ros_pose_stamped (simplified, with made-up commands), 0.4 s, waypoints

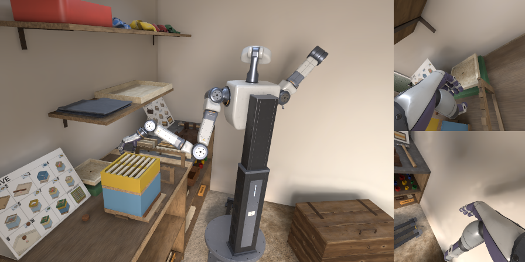R 412 -470 347, 0 0 -100, 100 0 0, 96, tips 15 -12 123, 21 106 124, 4 106 125, -13 107 122, -28 104 102. L 62 744 180, -11 20 -97, -15 -97 -19, 27, tips 15 -25 124, 21 -66 125, 4 -67 125, -12 -67 122, -28 -69 109. Base. Camera -1268 705 835, 90 -26 -36, -26 -97 5
right_pose: {position: {x: 0.4121, y: -0.4695, z: 0.3473}, orientation: {x: 0.707, y: 0.707, z: 0.000, w: 0.000}}
right_gripper: {position: 0.0960}
right_thumb: {thumb_x: 0.0150, thumb_y: -0.0120, thumb_z: 0.1231}
right_index: {index_x: 0.0211, index_y: 0.1057, index_z: 0.1242}
right_middle: {middle_x: 0.0040, middle_y: 0.1063, middle_z: 0.1253}
right_ring: {ring_x: -0.0125, ring_y: 0.1067, ring_z: 0.1216}
right_little: {little_x: -0.0281, little_y: 0.1044, little_z: 0.1022}
left_pose: {position: {x: 0.0617, y: 0.7435, z: 0.1799}, orientation: {x: -0.991, y: 0.070, z: 0.063, w: 0.098}}
left_gripper: {position: 0.0270}
left_thumb: {thumb_x: 0.0150, thumb_y: -0.0246, thumb_z: 0.1240}
left_index: {index_x: 0.0207, index_y: -0.0658, index_z: 0.1252}
left_middle: {middle_x: 0.0041, middle_y: -0.0673, middle_z: 0.1251}
left_ring: {ring_x: -0.0122, ring_y: -0.0668, ring_z: 0.1218}
left_little: {little_x: -0.0279, little_y: -0.0689, little_z: 0.1092}
base: {forward: 0.0000, left: 0.0000, turn_left: 0.000}

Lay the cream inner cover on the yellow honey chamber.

right_pose: {position: {x: 0.4122, y: -0.4696, z: 0.3472}, orientation: {x: 0.707, y: 0.707, z: 0.000, w: 0.000}}
left_pose: {position: {x: 0.1036, y: 0.8085, z: 0.1718}, orientation: {x: -0.970, y: -0.170, z: 0.076, w: 0.153}}
left_gripper: {position: 0.0231}
left_thumb: {thumb_x: 0.0151, thumb_y: -0.0273, thumb_z: 0.1242}
left_index: {index_x: 0.0212, index_y: -0.0655, index_z: 0.1254}
left_middle: {middle_x: 0.0041, middle_y: -0.0660, middle_z: 0.1250}
left_ring: {ring_x: -0.0122, ring_y: -0.0664, ring_z: 0.1218}
left_little: {little_x: -0.0278, little_y: -0.0688, little_z: 0.1092}
base: {forward: -0.0002, left: 0.0002, turn_left: 0.000}
